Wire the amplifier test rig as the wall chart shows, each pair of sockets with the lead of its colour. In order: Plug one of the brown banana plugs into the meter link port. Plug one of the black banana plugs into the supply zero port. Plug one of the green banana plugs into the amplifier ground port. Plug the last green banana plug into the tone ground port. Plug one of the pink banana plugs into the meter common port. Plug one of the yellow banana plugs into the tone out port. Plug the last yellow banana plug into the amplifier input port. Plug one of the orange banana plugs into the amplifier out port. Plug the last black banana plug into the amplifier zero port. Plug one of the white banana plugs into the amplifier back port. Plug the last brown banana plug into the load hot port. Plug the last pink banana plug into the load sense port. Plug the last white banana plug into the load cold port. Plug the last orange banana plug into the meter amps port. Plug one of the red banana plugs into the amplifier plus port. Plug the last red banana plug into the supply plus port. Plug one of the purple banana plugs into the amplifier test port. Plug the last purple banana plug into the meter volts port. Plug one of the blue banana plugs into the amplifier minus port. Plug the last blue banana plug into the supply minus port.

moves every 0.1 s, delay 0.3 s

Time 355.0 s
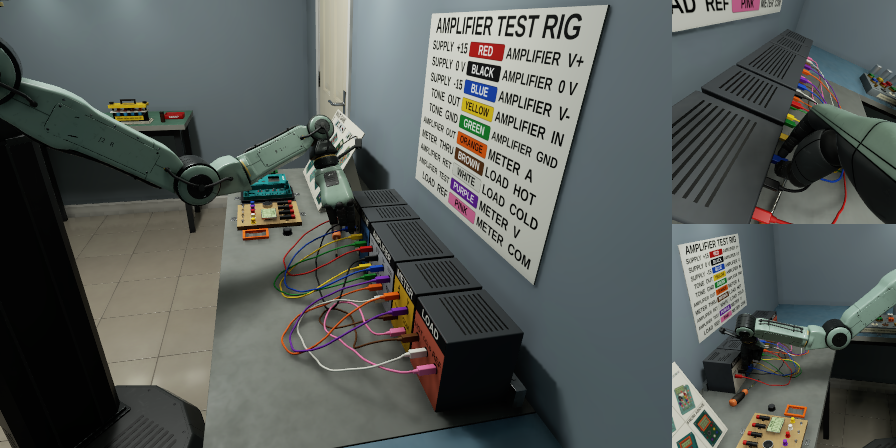C526 R509623497525596516512513402000t517545648i521571651m509554576r486552567e418583472

R494503499504503484500t501497500i500503500
R489504498504503484500t501497500i499504500
R484506497505503484500t501501500i500498500m499499514r500496512
R483506497505503484500t501504501i500494500
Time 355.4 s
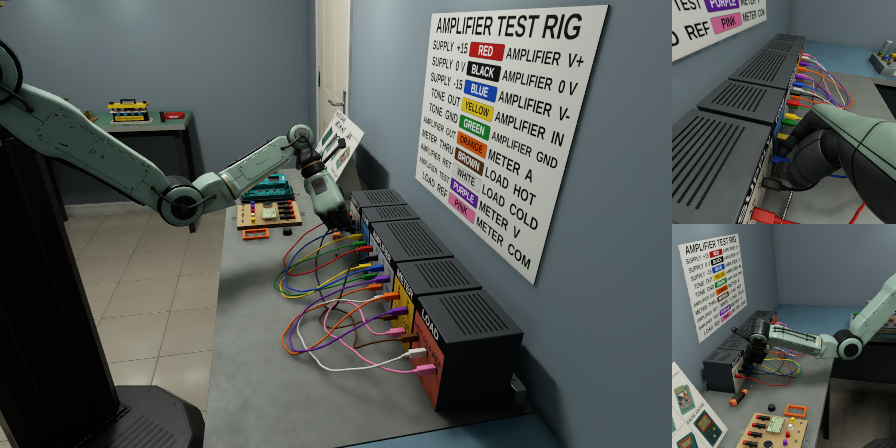C526 R509623497548585521511517402001t518543648i521573650m509554576r486552567e408594468

R484506497505504484500i501493500
R489505498504504484500t501505500i501493500
R494504500504503485500t501506500i501493500r500500501
R498502500503501491500t500506499i501493499
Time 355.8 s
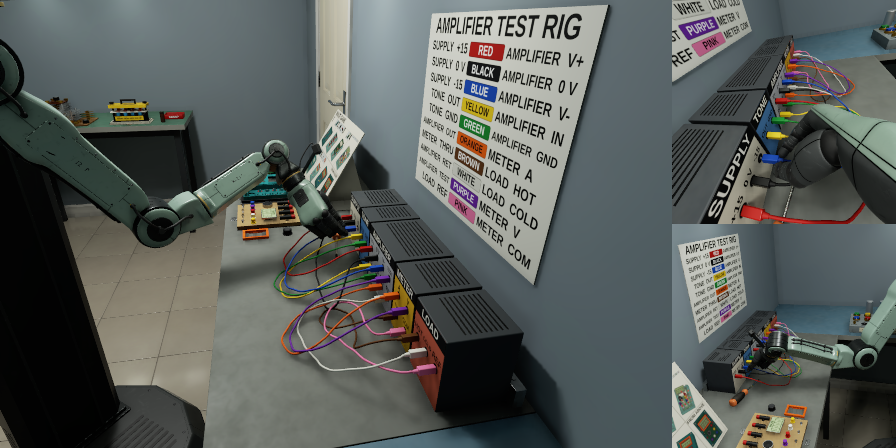C526 R503625496568570524512522403000t519544649i521571651m508552588r486548578e395605463

R499501500501500497500t500506499i501492498
Ri500496499
Rt501510497i502489497m500500499r500500499
R501500500t501518493i503481493m500500496r500500497
